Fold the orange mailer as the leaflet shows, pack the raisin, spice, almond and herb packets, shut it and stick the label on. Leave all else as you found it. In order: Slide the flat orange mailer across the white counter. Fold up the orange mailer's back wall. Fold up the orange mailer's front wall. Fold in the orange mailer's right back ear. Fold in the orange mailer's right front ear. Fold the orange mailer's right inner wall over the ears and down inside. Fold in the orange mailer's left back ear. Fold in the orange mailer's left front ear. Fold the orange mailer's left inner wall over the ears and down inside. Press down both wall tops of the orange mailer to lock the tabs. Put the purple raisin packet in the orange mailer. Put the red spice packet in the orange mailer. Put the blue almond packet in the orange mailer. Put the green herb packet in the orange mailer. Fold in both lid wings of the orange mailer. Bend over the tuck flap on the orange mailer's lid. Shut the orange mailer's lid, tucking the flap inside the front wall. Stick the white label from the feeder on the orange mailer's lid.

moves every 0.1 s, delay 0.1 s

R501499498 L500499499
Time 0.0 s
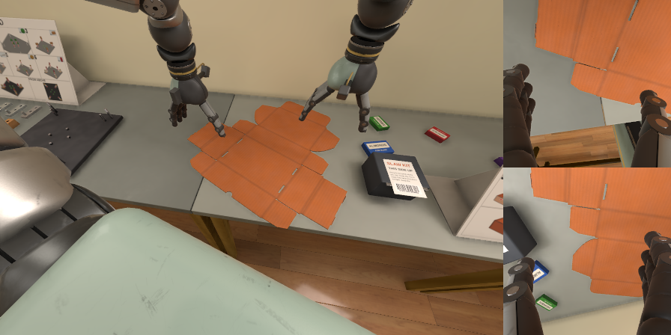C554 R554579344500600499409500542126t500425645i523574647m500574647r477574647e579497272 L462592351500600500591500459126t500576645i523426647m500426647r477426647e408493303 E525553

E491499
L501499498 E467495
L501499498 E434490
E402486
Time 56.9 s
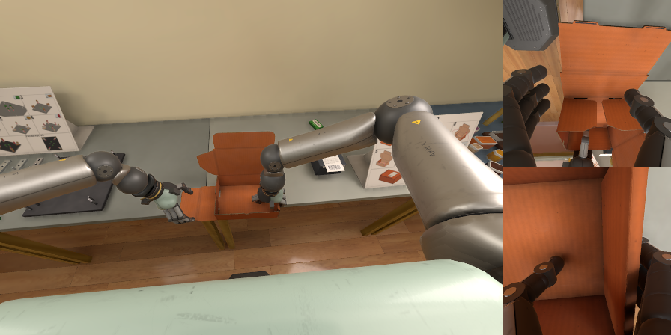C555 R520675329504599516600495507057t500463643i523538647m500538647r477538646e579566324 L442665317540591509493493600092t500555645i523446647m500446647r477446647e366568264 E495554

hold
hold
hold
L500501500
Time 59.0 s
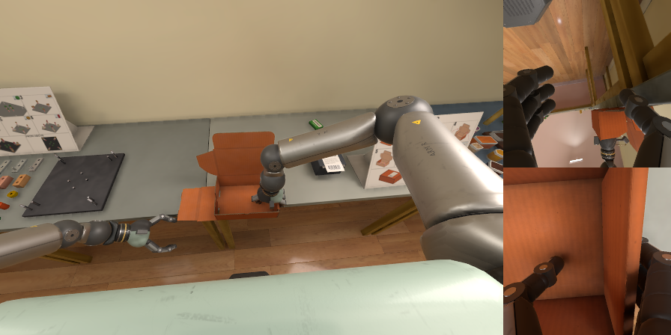C555 R519675328503599516600496507057t500463643i523538647m500538646r477538646e579566324 L425687297573566518495479598079t500549645i523453647m500452647r477452647e360573241 E495554

L519488501502499502500
L510477501504499504500
L508467502506499505500
L512461504508499505500
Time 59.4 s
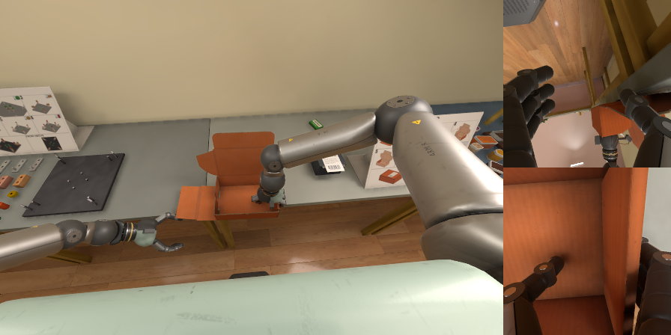C555 R519675328503599516600495507057t500463643i523538647m500538646r477538646e579566324 L432680298570568522495475597080t500550645i523453647m500452647r477452646e360572240 E495554

L520459507511498505500
L528458508513498504500
L536463508513499504500
L542471507514498505500
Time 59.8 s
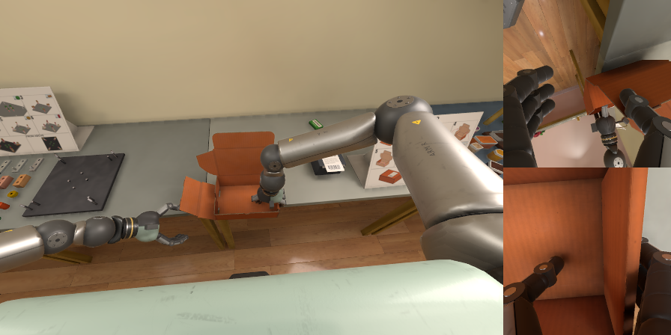C555 R519675329503599516600495507057t500463643i523538647m500538646r477538646e579566324 L441662301565568535494458591080t500550645i523453647m500452647r477452646e357564232 E495554

L546483504516493505500
L546494502518488505500e507530521
L539501511515482505500
L532503523511478504500
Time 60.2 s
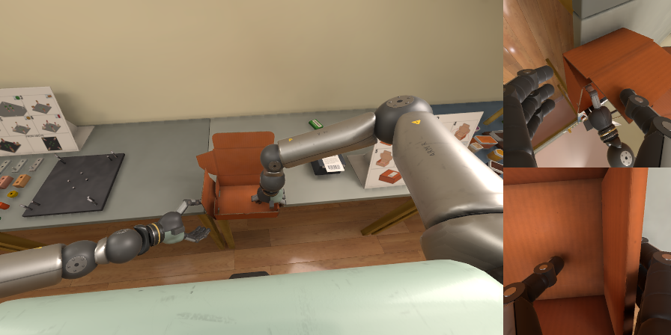C555 R519675329503599516600496507057t500463643i523538647m500538646r477538646e578566324 L460655304553562559488437577080t500550645i523453647m500452647r477452646e359570236 E495554

L525504521505484503500
L518502514500494502500t500499500
L515499509497504500500
L515499506494511499500
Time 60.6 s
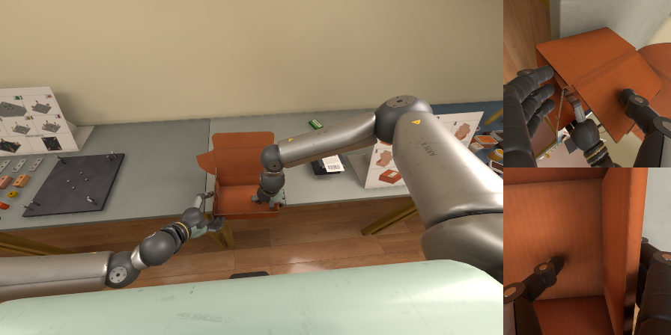C555 R519675329503599516600496507057t500463643i523538647m500538646r477538646e578566324 L469656312540560570477433571080t500550645i523452647m500452647r477452646e367589248 E495554

L514499505492515500500t500500501
L513501506490516501500
L514504507486510503500
L516505508482502506500i500503500
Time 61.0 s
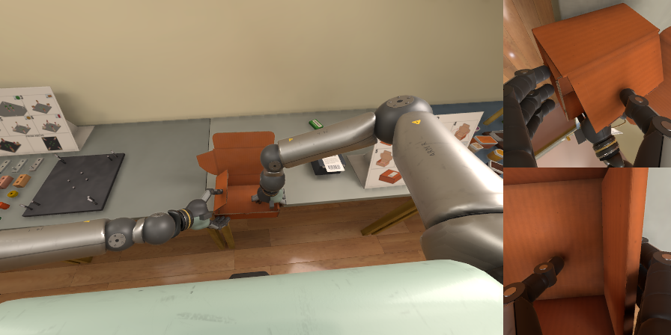C555 R519675329503599516600495507057t500463643i523538647m500538646r477538646e579566324 L475656314552567553492442581080t500550645i523450646m500452647r477452646e366581255 E495554

L516507510478497509500e529489561
L514508511476495511500i500503500e540486568
L509510511476495515500
L505512509477495517500
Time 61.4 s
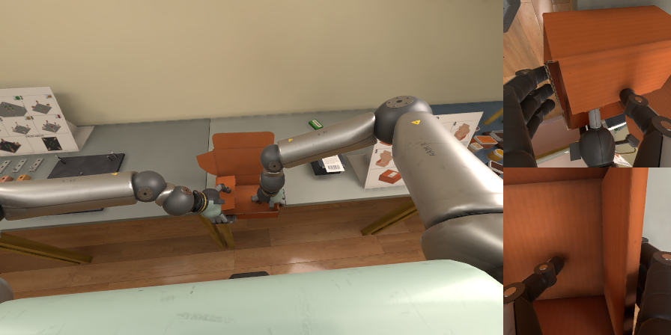C555 R519675329503599516600496507057t500463643i523538647m500538646r477538646e578566324 L481659317541586531494469595080t500550645i523451646m500452647r477452646e376577278 E495554

L501513507480496519500t500500499
L498516505484497519500i500503500
L494518504489497518500
L491518502493498518500e544493525
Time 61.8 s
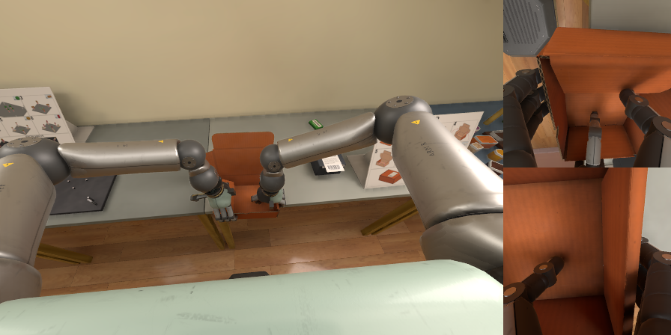C555 R519675328503599516600496507057t500463643i523538647m500538646r477538646e578566324 L480665318516598508495492600080t500549645i523452646m500451647r477451646e397573299 E495554

L490515501496499516500i500503501m500501500r500501500e539487521
L490511502498499513500e532486516
L492507501499499508500e520491509
hold
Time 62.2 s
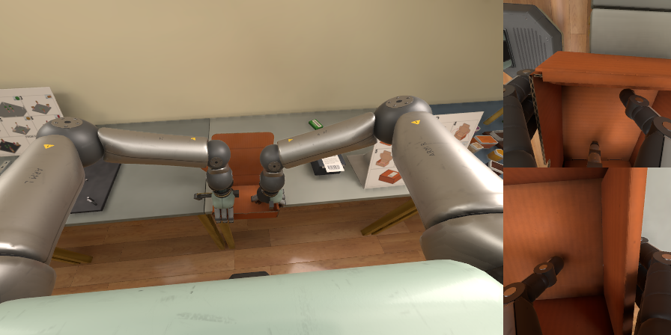C555 R518675328503599516600496507057t500462643i523538647m500537646r477537646e578566324 L476671319494600504494496600080t500549644i523452647m500451647r477451646e413569308 E495554

L497502501500500501500
Lt500500501
hold
L498501498500502500500t500498501i500500499
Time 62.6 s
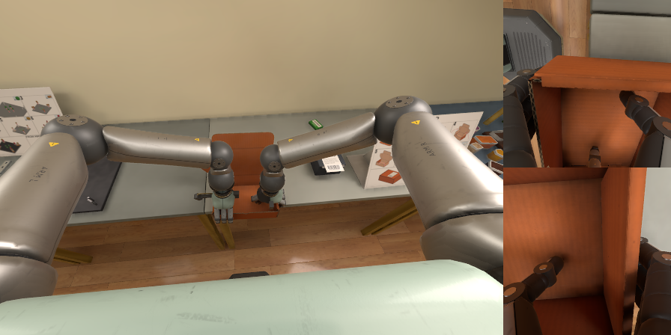C555 R519676328503599516600496507057t500462643i523538647m500537646r477537646e578566324 L475672319493600504495496600080t500549645i523452647m500451647r477451646e415568309 E495554

L494502490501512501500t500496500m500500499e500489502
L488503483501524502500i500499500m500499500e497484502
L483502484501535502500m500499500e489488498
L480502490500543502500t500496500e480496493
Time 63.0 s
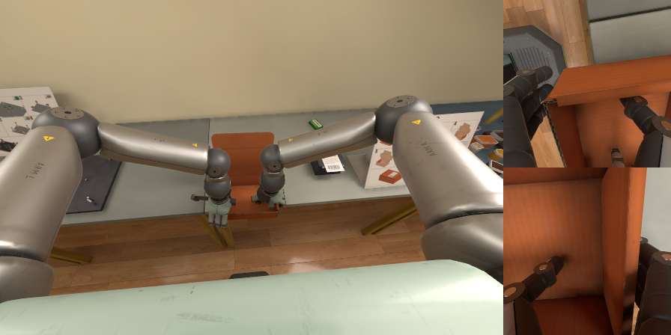C555 R519675328503599516600496507057t500462643i523538647m500537646r477537646e578565323 L472672314492599508521494598079t500548645i523451647m500451646r477452646e415564309 E495554

L480502499501547503500
L481502506502548504500
L485500513502547504500t500493500i500504500m500505500r500504500
L488500517502545504500t500480498i500511500m500511500r500511500
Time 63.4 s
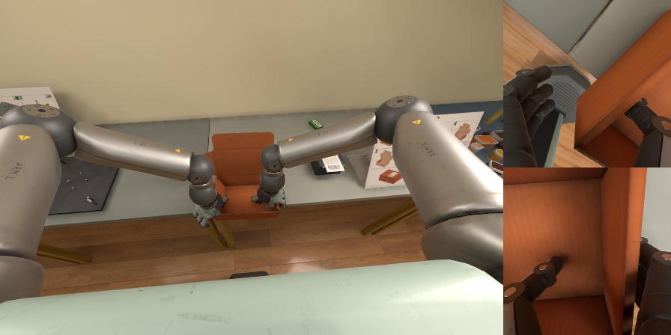C555 R519675328503599516600496507057t500462643i523538647m500537646r477537646e578566324 L464673314495599515580495560079t500548645i523451647m500451646r477452646e407561307 E495554

L491500518502538503500t500468494i500517499m500517499r500517499
L493499516502530503500t500469493i500515499m500515499r500515499e493488498
L493499511502519503500t500466490i500517497m500518497r500518497
Rt500508501i500495500m500495500r500495500 L494500505501509503500t500467489i500516497m500517497r500517497
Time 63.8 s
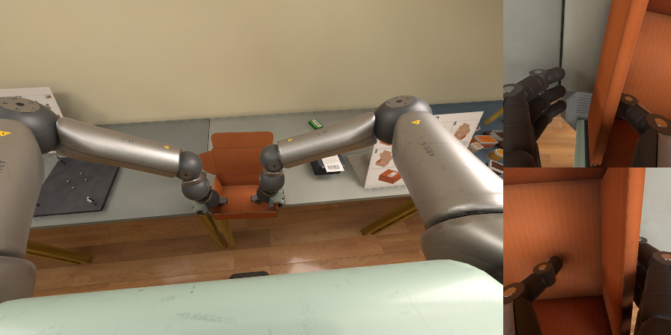C555 R518676328503599516600496507058t500461644i523537647m500536646r477536646e578566323 L462673321500598519599498511047t500533644i523468646m500468646r477469646e402556305 E495554

L495500502500503502500t500470489i500515497m500515497r500515497
L496500501t500473489i500512498m500512498r500512498
Rt500509500i500496499 Lt500474489i500509498m500509498r500509498
Rt500509500i500497499 Lt500475489i500507499m500507499r500508499
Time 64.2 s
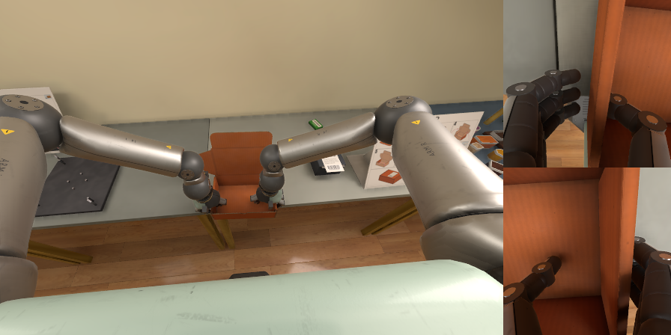C555 R518675328502599516600497506057t500459644i523535647m500534646r477534646e577566323 L462673321499598519600500505015t500519642i523485643m500486642r477487642e404555305 E495554

Rt500509500r500498500 L494499501t500475489i500506499m500506499r500506499
Rt500509500i500499500r500499500 L495499501t500476489i500505500m500505500r500505500
L495500500t500476489i500505500m500504500r500504500
Rm500499500 L495500501i500504499m500505499r500506498
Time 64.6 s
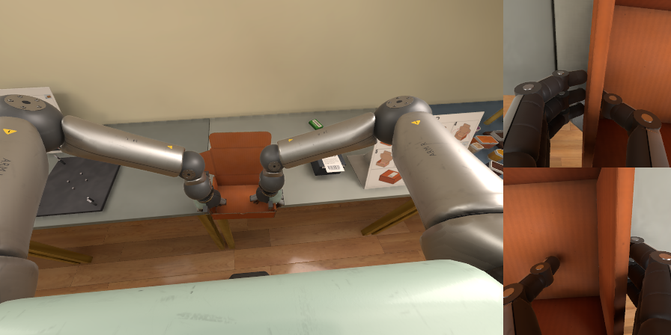C555 R518676328502599516600497506058t500457644i523533646m500533646r477532646e578566323 L463673321499598519600500505005t500514642i523491642m500492642r477492642e404556305 E495554

L496500501t500476488i500505499m500506499r500508498
R507513498 L496501501m500506498
Rt500509501 L497501501
L498502501t500476487i500505498r500508497
L498502502
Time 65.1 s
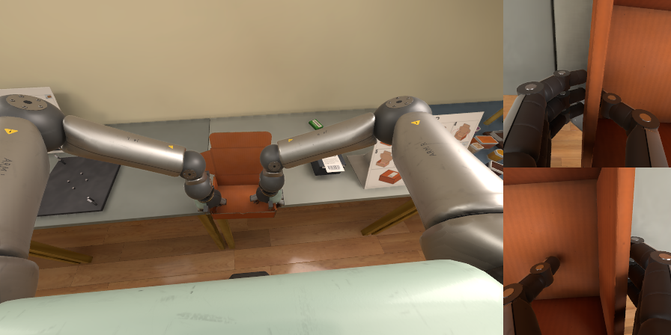C555 R518676329502599516600497506058t500457644i523533646m500533647r477532646e578566323 L463673322499598519600500505004t500513642i523492643m500492643r477492643e405556306 E495554

Rm500500499 L499502502
Rt500508501i500501500 L500503502m500507497
Rr500501500 L500503502
Rt500509500i500499500m500499500r500500499 L501503502
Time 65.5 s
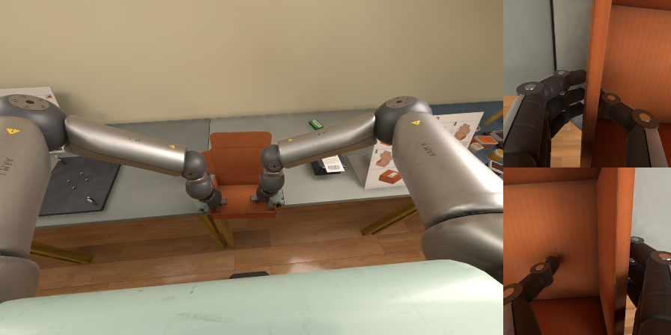C555 R518676329502599516600497506058t500457644i523534646m500533646r477533646e578566324 L464673322499598519600501505004t500513642i523491643m500491643r477491643e406556306 E495554

Rt500510501
Rt500511500i500498500m500498500r500498500 L502504503
Rt500511500 Lt500478488i500507497r500510496
Rt500512500 L503504503
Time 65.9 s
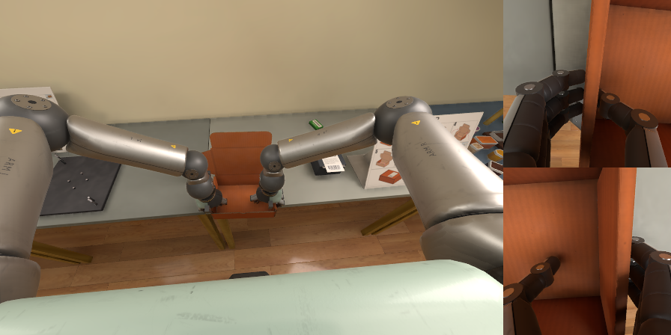C555 R518676329502599516600497506058t500458644i523534646m500533646r477533646e578566324 L464673322498598519600501505004t500512642i523490643m500490643r477490644e407556307 E495554

Rt500511500
L503504503
hold
Rt500510501r500499500 L503507503
L503509503t500480489m500510496r500512495
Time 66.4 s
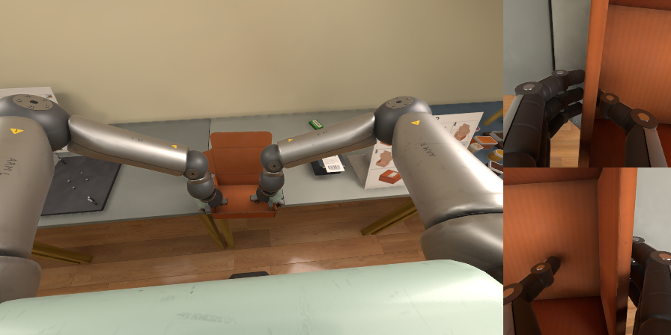C555 R518676329502599516600497506057t500458644i523534646m500533646r477533646e578566324 L465673322498598519600501505004t500511642i523490643m500490643r477490644e407556307 E495554

Rt500509501i500499500 L502510503t500479489i500507498m500508498r500509497
Rt500510500 L502511503
hold
Ri500498500
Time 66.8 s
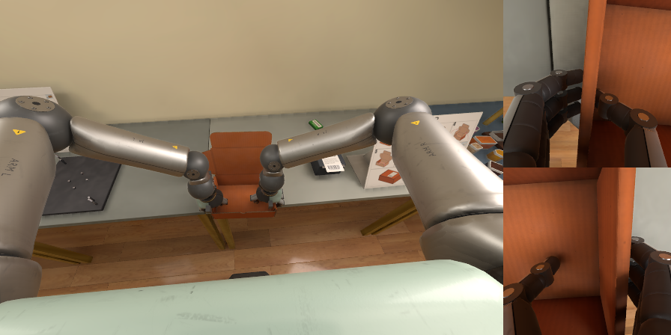C555 R518676329502599516600497506058t500458644i523534647m500533646r477533646e578566324 L465674323498598520600501505003t500509641i523488644m500488644r477488644e407557308 E495554

L501509502
hold
R508510498i500499500m500499500 L501508502
R507501498t500507501i500502500m500502500r500502500 L500503501500500500500
R505493499t500501501i500507500m500507501r500507500 L500499501
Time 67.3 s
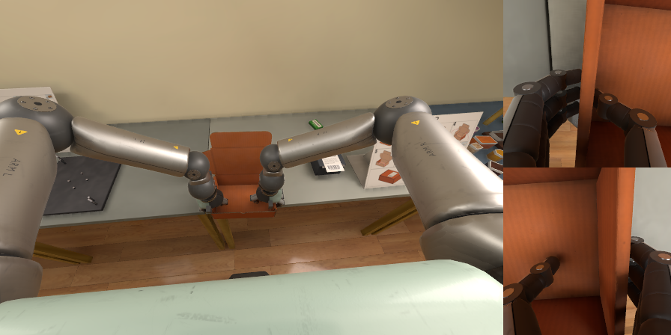C555 R518675329503599516600496506057t500458644i523533647m500533646r477533646e578566324 L465674322498598520600501505003t500509640i523488644m500487645r477487645e408557307 E495554

R503493502t500496501i500509500m500510501r500510500 L502499504
R503495506i500508500 L504499506t500480489i500512496m500513495r500514495
R506498511 L507499510
R509499517500499499500i500502500 L510499515
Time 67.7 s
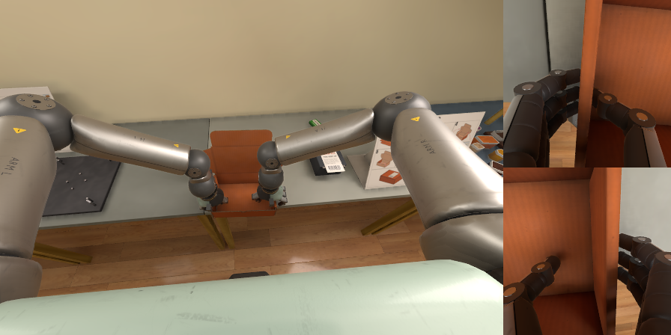C556 R520673330507599516599492506067t500457645i523542647m500542647r477542646e577564323 L465674323498598519600501505004t500508641i523487645m500487645r477487645e408556306 E495554

R511500523500498500500 L512499521500498500500
R512500527t500499500 L513500525
R513500528500499500500 L513500526500498499500
R512500527 L512499524
